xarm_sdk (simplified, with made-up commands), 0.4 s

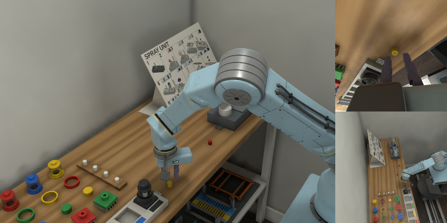R 526 185 43, 1 0 -100, -65 -76 -1, 25. Base. Camera -19 835 807, 53 -66 -53, -79 -61 -4
arm.set_servo_cartesian([525.6, 184.6, 43.1, -179.5, -0.5, -40.4])
arm.set_gripper_position(290)
base.move(0.0, 0.0, 0.0)

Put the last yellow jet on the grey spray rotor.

arm.set_servo_cartesian([525.7, 185.0, 38.2, -179.4, -0.5, -40.4])
base.move(0.0, -0.1, 0.0)
